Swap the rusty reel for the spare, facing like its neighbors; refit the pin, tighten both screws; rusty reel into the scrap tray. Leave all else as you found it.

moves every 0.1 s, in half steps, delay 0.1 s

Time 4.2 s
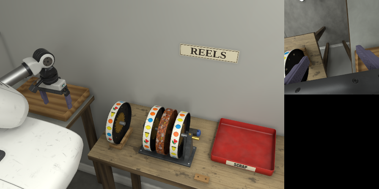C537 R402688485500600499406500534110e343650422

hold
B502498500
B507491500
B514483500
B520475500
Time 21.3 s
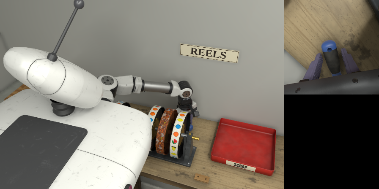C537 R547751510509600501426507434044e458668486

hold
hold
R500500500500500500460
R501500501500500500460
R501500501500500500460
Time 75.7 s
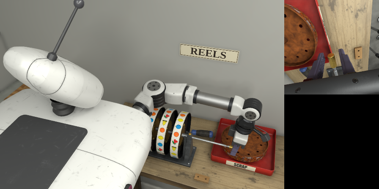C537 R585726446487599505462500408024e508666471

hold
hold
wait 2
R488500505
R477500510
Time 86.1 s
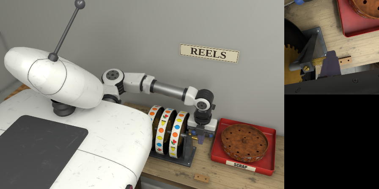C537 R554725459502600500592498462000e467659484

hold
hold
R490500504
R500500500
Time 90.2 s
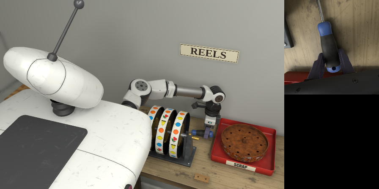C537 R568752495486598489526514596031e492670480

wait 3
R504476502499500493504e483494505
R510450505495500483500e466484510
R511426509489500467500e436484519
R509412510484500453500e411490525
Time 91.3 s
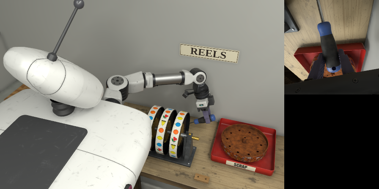C537 R571725498536589473535514593032e461672487

R497438511482504433500
R494446511483502434500
R485454516483498434500
R475462520484494436500
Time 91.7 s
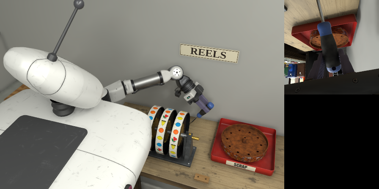C537 R570712501573557463542506591032e443692485

R469472520484494441500
R471484519485494451500
R483504511489496470500
R493518504493498487500
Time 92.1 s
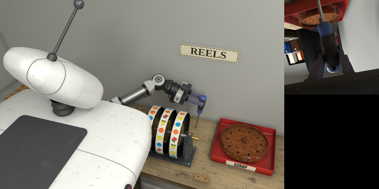C537 R563707505591520463538500593032e436714478

R497516500
hold
hold
hold
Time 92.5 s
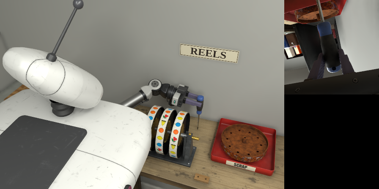C537 R563708505592515463537500593032e436717477

R499514501506500516500
R494516503513500532500
R488518505518500543500
R487518507519500550500e497396527
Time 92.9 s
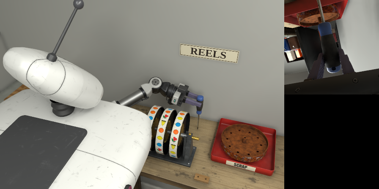C537 R561709506588533465538499593032e434705481

R486518508519500553500
R487518507522500553500
R490518504522500553500
R493518504522500553500
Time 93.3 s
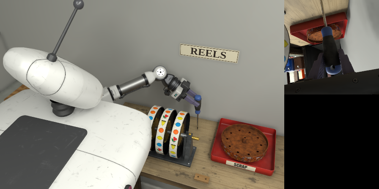C537 R559710507573562471538499593032e438683485

R493518504520500555500
R493518504520500555500
R496516501522500553500
R499516501522498553500
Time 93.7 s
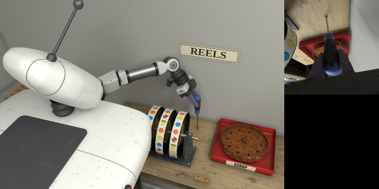C537 R558711507546587481538500592032e450663485

R499516501522498553500
R501514501521498552500
R500514503518498546500
R499512501514500536500
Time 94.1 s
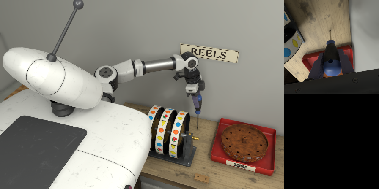C537 R559712507514599495538500593032e467652482

R497512503509500522500
hold
R496512504501498507500
hold
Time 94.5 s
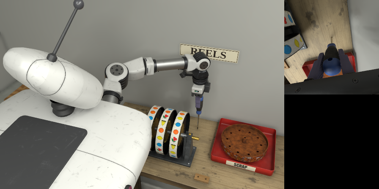C537 R559712507502600499538500592032e472650481

hold
R497490500501502504490
R494468497501508504500e500490497
R496452487501518501500e494494500
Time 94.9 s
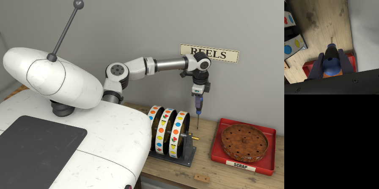C537 R558711507500600499539500592031e472649480

R492452477500528500500e489502502
R490452466500532500500e483494499
R488446457500532500500
R483434443497534500500
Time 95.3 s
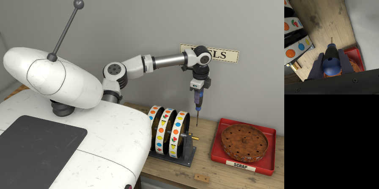C537 R557700501500600500557500582031e469647480

R480424431496538501500
R478418425496542501500
R478416423491544502500
R476424427489542502500
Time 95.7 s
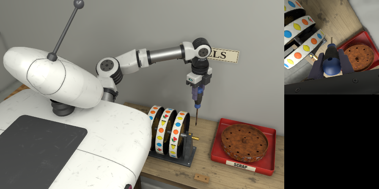C537 R552684486500600497579502562031e465640477

R477436437487540504500
R478452450486536502500
R482466460486530502500
R486480470489522502500
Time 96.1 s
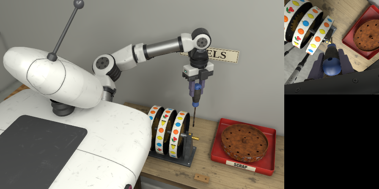C537 R548671474496599488593508537031e464638476

R490492477493516501500
R493512487494510500500
R496524496
R500520500
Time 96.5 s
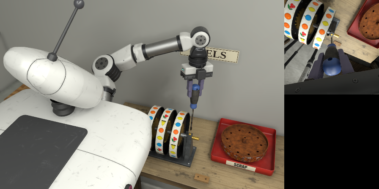C537 R545671469494598483596510526031e463639477

hold
R500500500
hold
hold
R499506501
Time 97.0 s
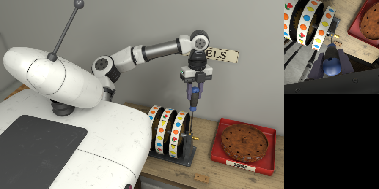C537 R546673470494598483596510526031e463640477

R499514501
R499516501e498512507
R499512501e500512506
R499506501
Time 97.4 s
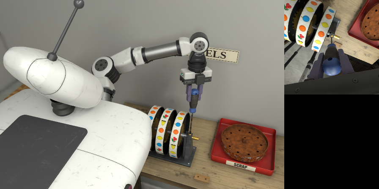C537 R545676470494598483596510526031e462642478

R500504500
R500504500
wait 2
R500504503
hold
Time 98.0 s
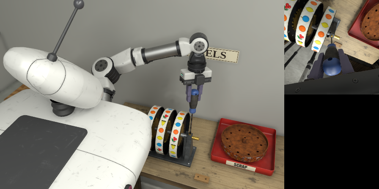C537 R545676470494598483596510526031e462642478

R498504504
R498502507
R498502507
R498502507
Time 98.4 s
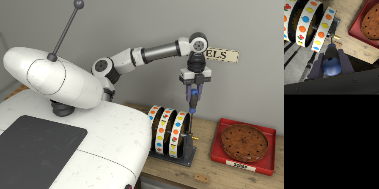C537 R545676471494598482596510526031e462642478

R498502507
R497502508
R498502507
R498500507
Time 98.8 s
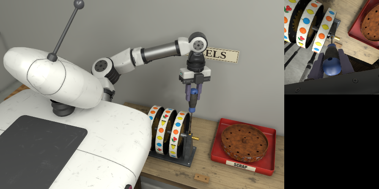C537 R545676472494598482596510526031e462643478

R499502501506500500500
R496502496508500500500
R494500484514500498500
R493500474519500494500
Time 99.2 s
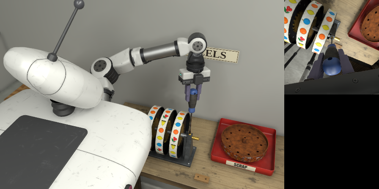C537 R544676470496599486596508527031e460641478

R493500469520500492500
R494502470517500495500e485496498
R498502480510500496500e496506504
R500504492
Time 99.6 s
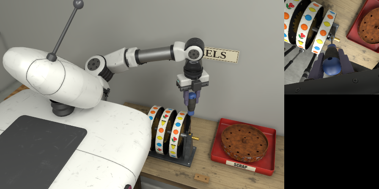C537 R542676465500600500596500527031e456639477

hold
hold
R503504497500536500500
R503504497503576500500
R504504499503598500500
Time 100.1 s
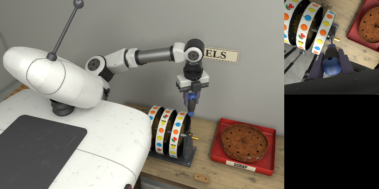C537 R543675464500600501600500510031e458641478

R504504499500608500500
R504504499500614500500e514534515
R504504499500614500500e508522509
R503504497500614500500e500502500
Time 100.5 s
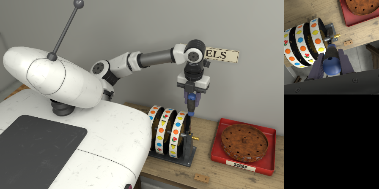C537 R543676464501600502577501436031e460648481

R503504497500614500500
R502504496499614501500e500506503
R502504496499614501500e500500500
R500504497499614501500e497500500
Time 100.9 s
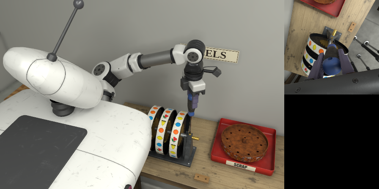C537 R544676464502600501504501400031e460648481

R499504496499614501500e500500500
R499504496499614501500e501504501
R497504497500614503500e503506503
R497504497500614503500e506508503
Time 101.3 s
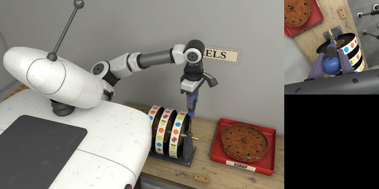C537 R543676463502600500428502430031e460648481

R497504500500614503500e500500500
R497504500500614503500e501498499
R497504500500610503500e501498499
R497504500500594503500e503502500
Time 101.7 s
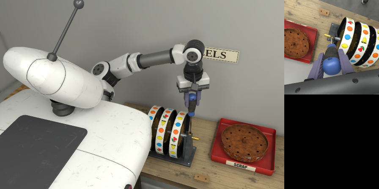C537 R543676463501600499400501506031e460648481

R497504500500574503500e497490497
R497504500500544503500
R500504500500518503500e499490496
R500504500
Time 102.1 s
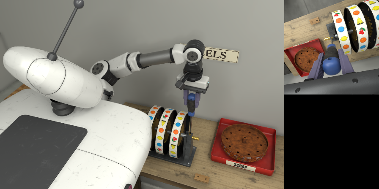C537 R543676463500600499411501546031e459646480

hold
hold
R499504499500496503500
R499500499499488501500
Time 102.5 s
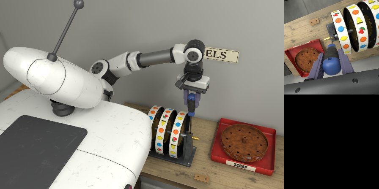C537 R543676463500600499411501546031e459645480

R497480500499488501500
R497452500499484499500
R497428500499450493500
R494418500496414487500
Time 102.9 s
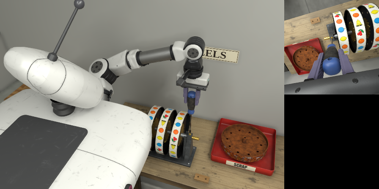C537 R542669463501600498406502533031e458640477

R487420501492400486500e467460476
R480430505491400487500e465476483
R468446510491402490500e459490491
R456462511492404491500e444488486
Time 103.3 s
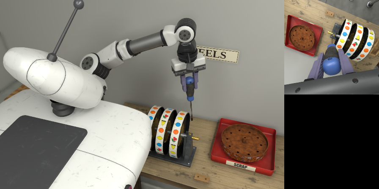C537 R539653464512599498408511462031e450633473

R436476516490402493500e431500487
R418486521489398494500e413500479
R404494526490392495500e395490460
R396498528492388497500e398496458
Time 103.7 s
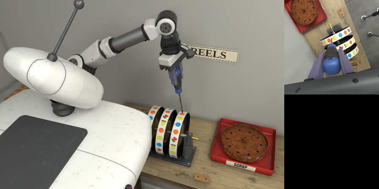C537 R524648468517598503460510409031e431632468

R394500527493388498500e404500452
R398502528493390498500
R411506525494394497500e425492442
R424512518497402494500e441502457
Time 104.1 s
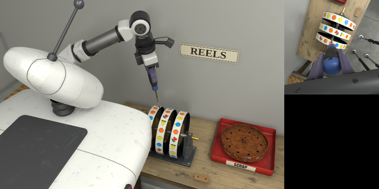C537 R502649473513598511540505409031e412631456

R446522515497406494500e455504466
R464532511496406493500e470504476
R484546504495406491500e483514496
R499556499493406487500e491520508
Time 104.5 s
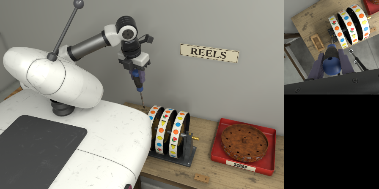C537 R491654476508598517590500457031e405633451

R510564496493404487500e495520513
R514566495493410487500e499520517
R512558495496442490500e498518513
R506544497499476496500e494514505
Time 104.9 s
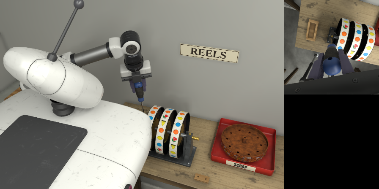C537 R493668475506598517597491521031e404637454

R500522500
R500506500
hold
hold
R500506511
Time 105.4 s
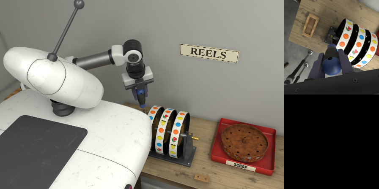C537 R493673475506598517596490526031e404638454

R499512520
R499514514
R500510506
R500506500
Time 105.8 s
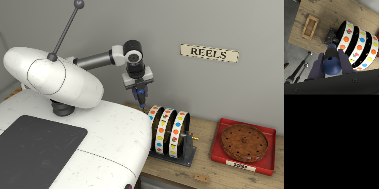C537 R493675478506598517596490526031e404639455

hold
R500502500499500499500
hold
hold
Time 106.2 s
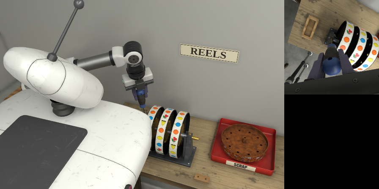C537 R493675478506598517596490526031e403640455

hold
R500502497
R502502496
R503502494
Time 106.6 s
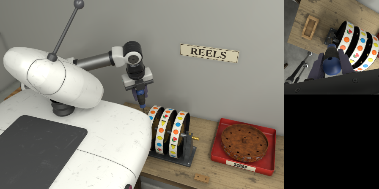C537 R493675477506598518596489526031e403640455

R503502494
R502502493
R502502493
R502502493
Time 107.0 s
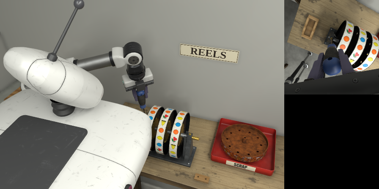C537 R493676476506598518596489526031e403639455

R503500494
R502500493
R502500493
R503500497494500500500
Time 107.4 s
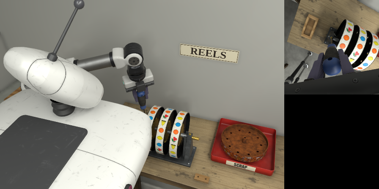C537 R494676475506598518596489526031e403639455

R504500504493500501500
R506502516487500504500
R507502526481500506500
R507500531480500508500
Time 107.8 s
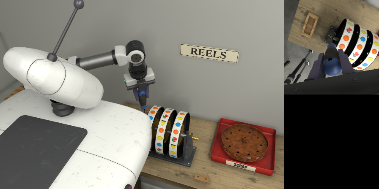C537 R495676478503599510596495527031e407638458

R507502531481500506500
R503502521490500504500
hold
hold
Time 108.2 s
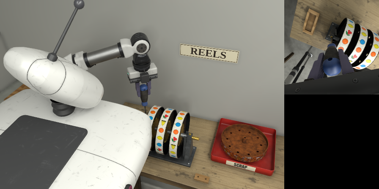C537 R496675483500600500596500527031e411639461

hold
R500504503500536500500
R501504504497574500500
R503504503497598500500
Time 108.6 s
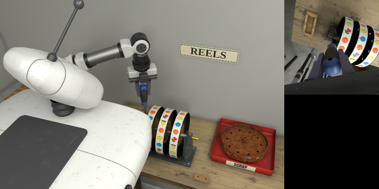C537 R496675483500600499600500501031e412642464

R503504500499608501500e510534526
R501504499500612500500e506522516
R501504499500614500500e502512509
R501504499500614500500e500500500
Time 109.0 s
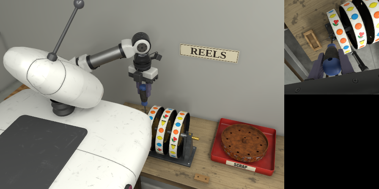C537 R497676483499600500570500428031e414647468

R501504499500614500500e499494496
R500504497500614500500e500508503
R500504497500614500500e499506501
R499504499500614500500e497498497
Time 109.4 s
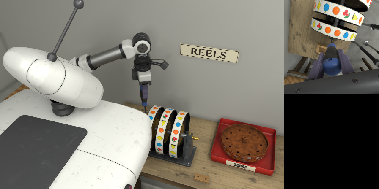C537 R497676482499600501493500400031e414647468

R499504499500614500500e496502498
R499504499500614500500e496504498
R499504499500614500500e496504498
R499504499500612500500e494506500
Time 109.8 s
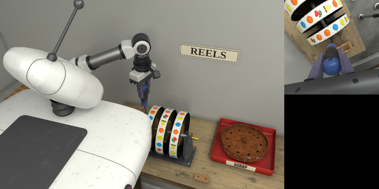C537 R496676482499600501415500447031e413647467

R497504500500612500500e494506500
R497504500500614500500e493500495
R497504500500612500500e492500494
R497504500500594500500e494502497
